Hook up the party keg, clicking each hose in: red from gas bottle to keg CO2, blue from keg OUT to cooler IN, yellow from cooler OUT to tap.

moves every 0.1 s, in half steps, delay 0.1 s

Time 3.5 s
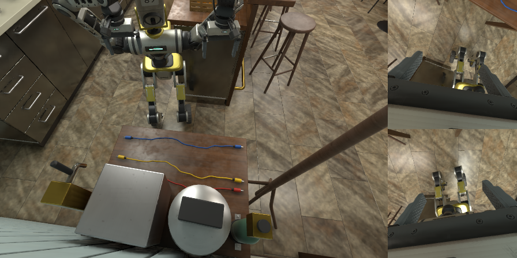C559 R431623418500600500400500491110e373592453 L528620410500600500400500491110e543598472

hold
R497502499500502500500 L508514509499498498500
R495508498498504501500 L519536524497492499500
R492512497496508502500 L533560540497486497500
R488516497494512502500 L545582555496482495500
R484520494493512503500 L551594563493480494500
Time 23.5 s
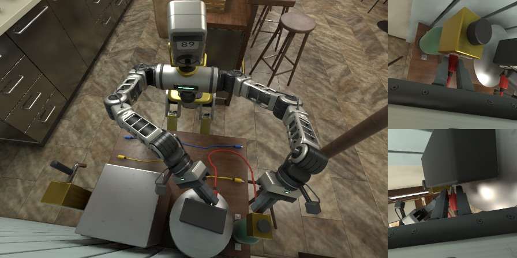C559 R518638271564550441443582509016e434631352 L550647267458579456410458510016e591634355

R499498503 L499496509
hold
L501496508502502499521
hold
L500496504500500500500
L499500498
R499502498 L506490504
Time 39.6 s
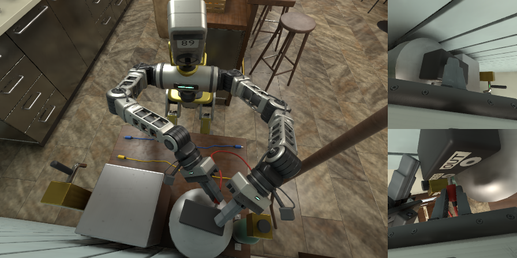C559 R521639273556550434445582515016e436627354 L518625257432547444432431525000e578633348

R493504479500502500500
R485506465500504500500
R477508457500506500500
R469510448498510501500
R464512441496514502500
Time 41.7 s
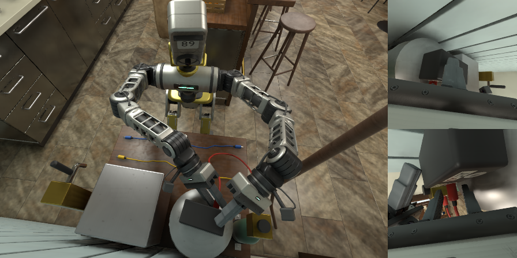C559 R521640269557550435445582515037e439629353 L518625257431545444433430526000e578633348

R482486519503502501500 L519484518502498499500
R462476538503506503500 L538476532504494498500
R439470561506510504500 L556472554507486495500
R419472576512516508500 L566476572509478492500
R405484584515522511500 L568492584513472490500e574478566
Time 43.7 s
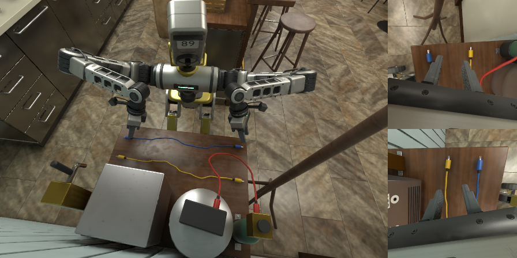C559 R432673348462590479485516598037e388613390 L557668341537588470464484408037e607623379

R445586554522532515500e488528483 L501602539519462488500e463500448
R462580538516524513500e496528476 L500594526514470492500e469514448
R479564522510514509500e501522476 L499574513509482496500
R491546510506508504500e504516479 L500550504506490498500
R499524503 L501524502
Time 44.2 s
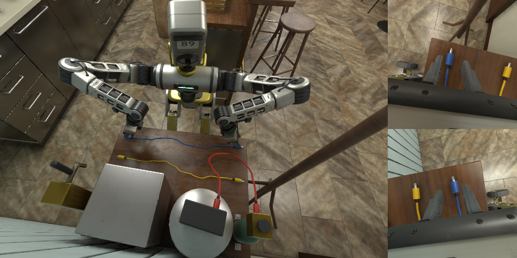C559 R420693360450587503508501600037e385621385 L558693349550586495490500400037e598623367

R500508500 L500508500
hold
hold
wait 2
R493524499 L508524499
R487548499 L514550498
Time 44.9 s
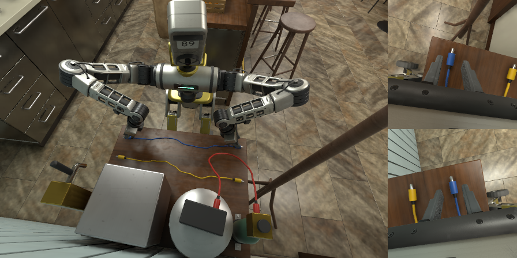C559 R420695360450587504508500600037e386622384 L558695349550586496491500400037e597624365

R487554501 L513554499
R494546501 L506544499
R498530501e493526490 L502530499
R500514500500500500463e491524495 L502516499500500500463
L500504500
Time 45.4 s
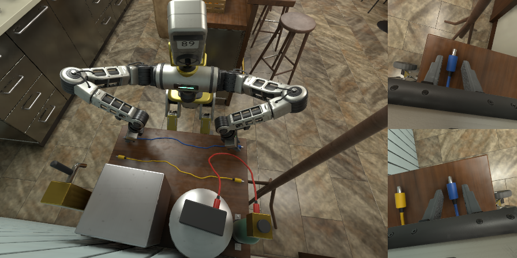C559 R418707360450587504509500600037e384629380 L560707348550586496491500400037e598630362

hold
hold
R499496498 L500496500
R499474498500498500500 L499474498500502500500
R504448498499494498500 L497444497499506503500e508472525
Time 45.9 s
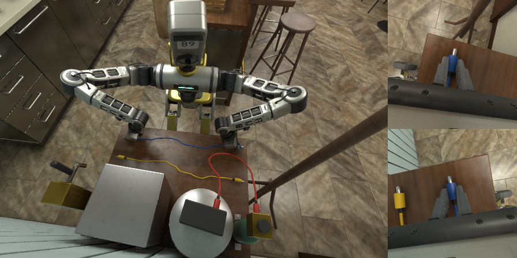C559 R418707360450587504508500600016e384630380 L561707348550586496491500400016e598630362

R508426494497490497500 L489414496499512503500e508458534
R516414487497484497500 L481394491499520503500e504456535
R528416479494474496500 L469386483497532503500e497456534
R538428473491466495500 L459384476495542504500e493456529
R549446466490460491500 L448390470496550506500e487462521
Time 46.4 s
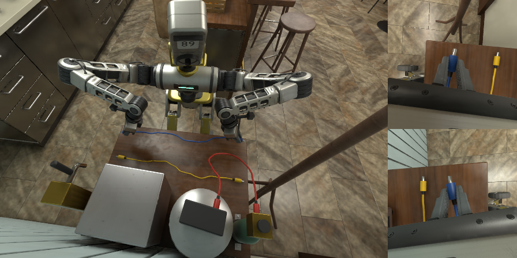C559 R423686356453588492491505600016e383622387 L555680345545588484471497404016e599620371

R556460463489454489500 L439398465497554508500e486470513
R560472461487452490500 L436410458495558509500e485478506
R564482462487452490500 L437420455492560508500e487484501
R566490461487452490500 L436430451492558508500e487492495
R565494459486452488500 L435438445495558509500e486498488
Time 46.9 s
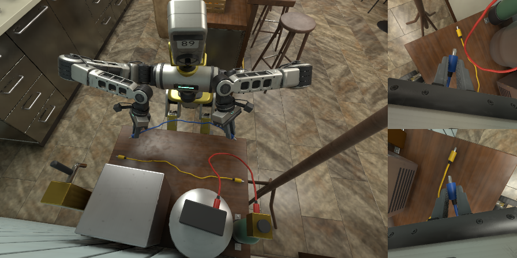C559 R439677346471589465451517585016e387617387 L538654335523589460427490433016e595612374

R564498457486452488500 L436450438495560509500e488504481
R564502457487452490500 L437458434493560509500
R567504454487450490500 L440468426493558509500
R565506448488450488500 L441476419492558508500
R563506443488452488500 L445484406492558508500
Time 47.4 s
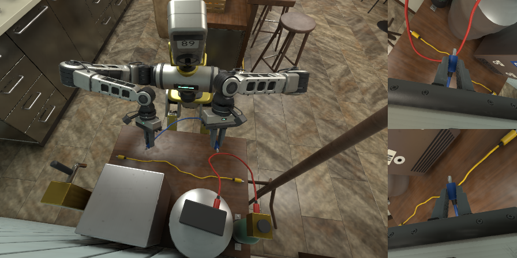C559 R457677333500585447420532551016e388621382 L521642316491587452404480482016e591614368

R558504438487454490500 L448492398494556507500
R546502435490462491500e507520480 L458494403496544506500e460520458
R532498438493472494500 L464494415496530506500
R517496449496484495500 L473492437497518503500
R508496462497492497500 L481492456498510501500
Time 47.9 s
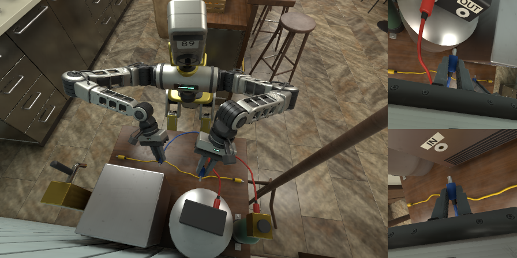C559 R470677317526579445411541517016e389627375 L508639291466584458406474523016e581620356

R502496480 L491494478
hold
R500500500
hold
R497502499 L501500497
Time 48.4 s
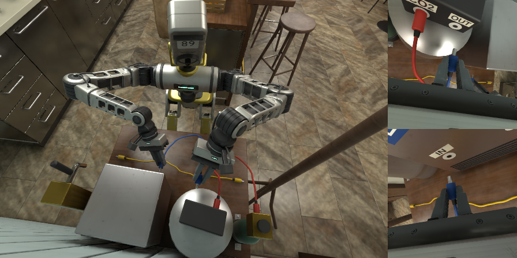C559 R471677313528578444411542515016e390629374 L507638287465584458407474526016e576621353

R493502490 L503500486
R488504481 L502502473500502500500
R487504475 L499504468
R491502473 L497502468
R495500474 L497500473500500500500
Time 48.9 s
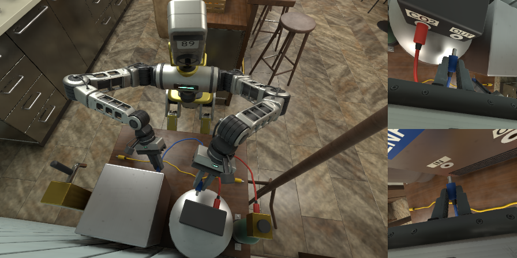C559 R468678308528578444411542515016e390630374 L507639281465584458407474527016e573621351

R497500477 L495500478
R497500482 L495500478
R495502483 L493502475498498501500
R496502485 L495504474496498502500
R496504486500502500500 L496506471496498502500
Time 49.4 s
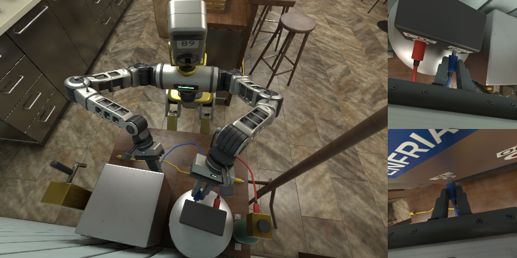C559 R467677303528578444411543515016e391631372 L505639275465584458407474526016e567622349

R495506489 L496506471496498500500
R495506489 L498508470494496501500
R494506485 L498508470
R494506481 L499508477
R491504473498504501500 L500506485498498501500
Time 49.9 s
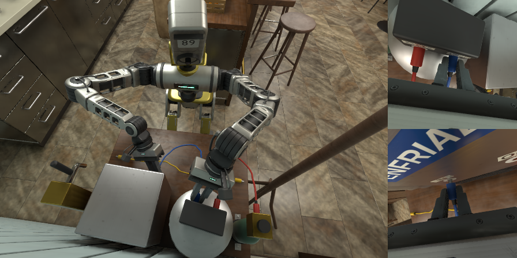C559 R467677302528578444411543514016e391632371 L505639273465583457407474527016e564623348

R487502469494506501500 L501504491502500499500
R484500463492508501500 L499506494
R482500462 L499506494502500499500
R482500462492508501500
R482500464
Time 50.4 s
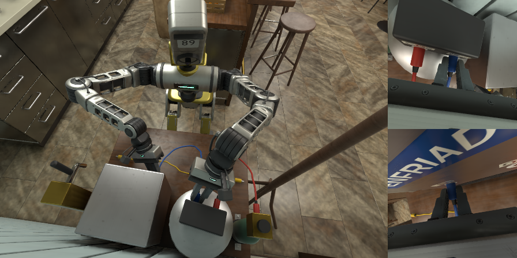C559 R467677301528578444411543515016e391632371 L505639273465584458407474527016e564623348

R489500479496506502500 L499504498
R497502493501502502500 L501500502
R501502502501500502500e504492500 L502498506
R503502507e502490504 L502496510
R504502509 L502496510502500499500
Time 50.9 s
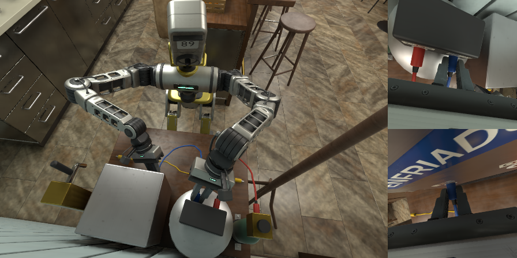C559 R467677301528578445411543515016e391631371 L505639273465584458407474527016e565622348

hold
hold
R503502507504498500521 L501496508502500499521
R502502506
R500498500500500500500 L500496504
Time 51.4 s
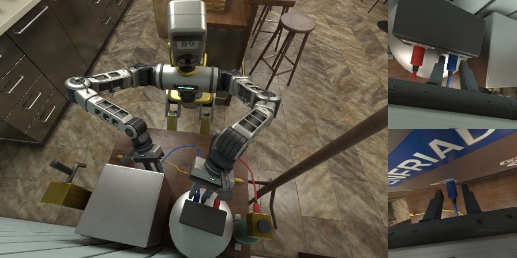C559 R467678301528579446410542515037e392631371 L505638274465584459407474527037e565622348

R497496499 L499498498
R489478515502502499500 L509480511502498499500
R479458533503508501500 L524456531502492499500
R462446549503518503500 L542442558501478497500
R447446555507528506500 L555446579504464494500e554454549
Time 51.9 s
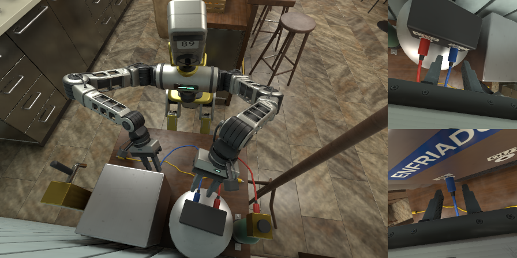C559 R464671306525580445411541519037e390629374 L509632279467585458406475522037e566620350

R441464551509536507500 L560472594505452491500e561458557
R440488543512544508500 L559504603505444491500
R441504534513546510500 L557530604507440491500
R443506529513546510500 L556542606507438491500
R444508526513548510500e508480508 L552554606507438491500
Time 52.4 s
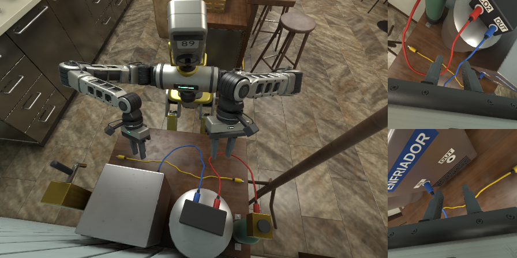C559 R448666318499586448423532554037e386622383 L525630306497588452405482473037e583610364

R446510525511548511500e509480507 L550562602507440491500e526488537
R449514522510546509500e509486501 L548566592507440491500e516490528
R452516520512544508500 L544570583507440491500e509494516
R453520518512544508500 L540576574507440491500e498486516
R455524517510544509500 L539582566507440491500e494482516
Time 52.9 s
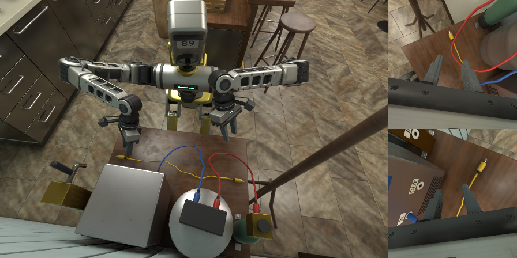C559 R434669325473590465452519586037e388619384 L538648332530589464435492425037e590608373

R455532517513548510500 L543590560507442491500e497496503
R455538517513550510500 L546602552506446493500e504514489
R458544518513550510500 L545612535505460496500e513528479
R461546517513548510500 L545612513503474497500e520542470
R471550513509538507500 L534600468501486497500e512552458
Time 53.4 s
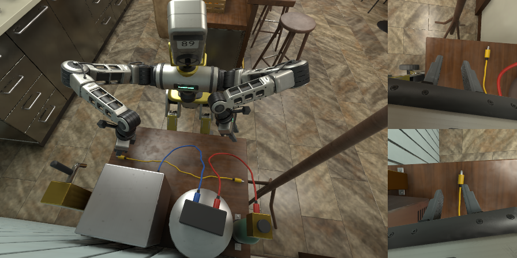C559 R421679330455589493495506600037e391619380 L551675345548587487475499403037e591609373

R480550509507528506500 L521582421e497550451
R487546506506520504500 L506558393500498500500e478538449
R493540503503514503500 L499538381e464526450
R496532502501508502500 L492522386500500500500e457520455
R499524503500504500500 L492512399e457518462
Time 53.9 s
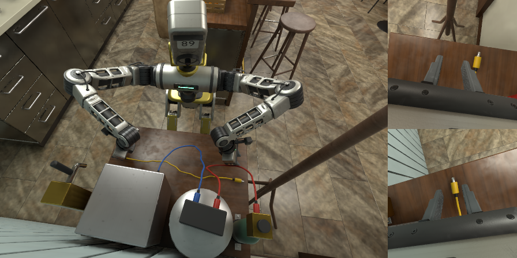C559 R417692332451587509518500598037e392624374 L554694321550586491481500402037e588621360

R501516502 L491506423498500501500
R500512500 L492502445
R500506500500500500500 L496498469
L498498490
hold
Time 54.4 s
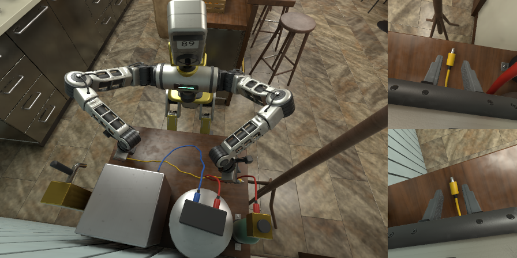C559 R417695332451587509519500598037e393626373 L553695306549586491481500402037e580624353

hold
hold
hold
R494526501 L507524497
R487550501 L514548496e515538489
R488556503 L512554497e517542488
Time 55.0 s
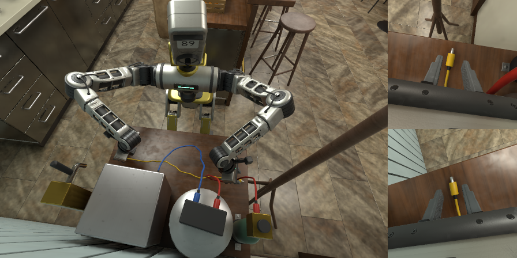C559 R416699332451587509519500598037e392627373 L554699305549586490481500402037e580625352

R494546502500502500500 L508544499
R498528501 L502528499
R499514498500500500463 L502516499500500500463
R500506500 L500508500
hold
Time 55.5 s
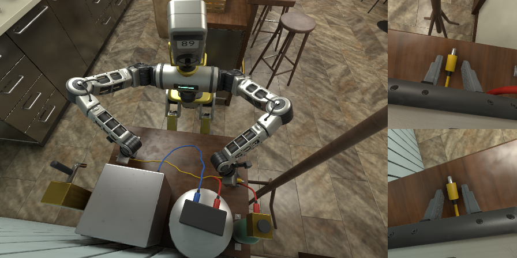C559 R415708332451587510520500598020e392631371 L555707305549586490481500402023e582632350

hold
R500498500 L500498504
R500482500 L501482523500502500500
R499462498499496498500 L501464548
R499442498497492499500 L495446574501504502500
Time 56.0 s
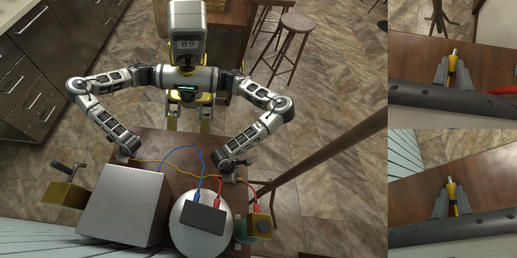C559 R415705332451587510519500598016e392631371 L555705308549586489480499402016e583631351

R498432496497488497500 L485434593501506502500
R499430494494484496500 L471434604499506503500e517456539
R499438492494478496500 L452442607499508503500
R498448490493472494500e484480533 L433454603501510502500
R499458487491468493500 L416464594499514503500
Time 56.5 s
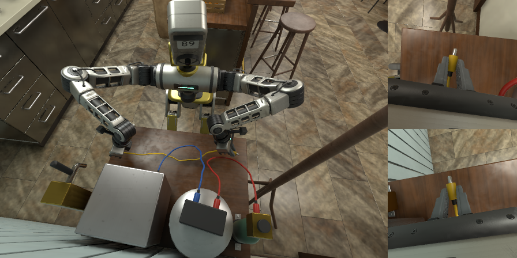C559 R415688331454589498503504600016e388625378 L547688335546587485473497404016e589621361

R498468486488464492500 L402476586497518503500
R497476484488462492500 L392486579498522505500e405458486
R499482483490460491500 L383492567497528508500e391462490
R501488482489458489500 L377494557496532511500e386470492
R500492480487456490500 L367496544494538511500e385478495
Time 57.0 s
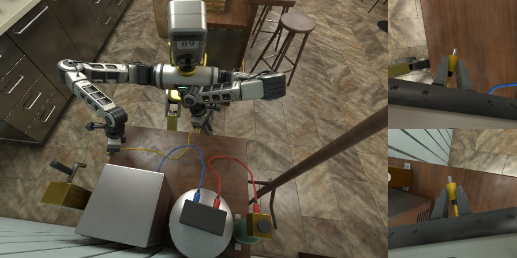C559 R414680327466590473468516593016e381625389 L519683356538588472454492412016e567609358

R499498478485454491500 L361494531495544513500e390488501
R501502476485452489500 L358488513493552514500e408498504
R501506476486450488500 L356482494492556517500e428506505
R500510474486450488500 L362478472490560517500e453512496
R500512470485450489500 L372476450490562517500e475518487
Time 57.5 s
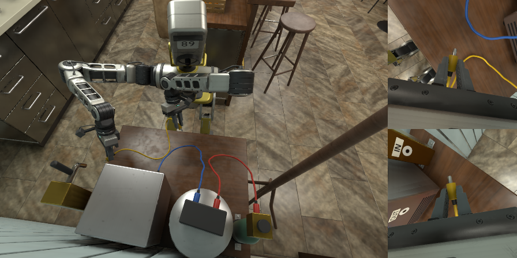C559 R414680320493587451433532567016e372635400 L482680360510589455421479442016e540606359

R501512467485450489500 L382480428490562517500
R501510467487452490500 L394486410490560517500
R500508463487458490500 L409490393490556517500
R498508460488462492500 L422496388489550515500
R497506458491468493500 L433500394490540513500
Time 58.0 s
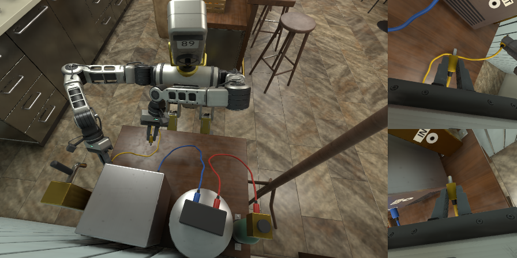C559 R414683311525579444416546528016e368644406 L454676338471583452407464493016e539615352

R498500455491474495500 L445500406493532509500
R497498458495482498500 L457496429496522506500
R498498464497490499500 L469496452497512503500
R498498479 L481498476
hold
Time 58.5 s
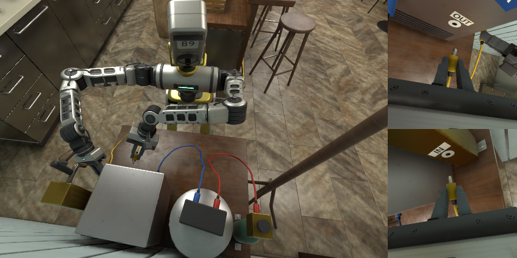C559 R413683300537575445414550510016e370644399 L442675319456579457410458514016e538626346

R500498500
hold
hold
hold
R497506488500498500500e505492491 L504504485
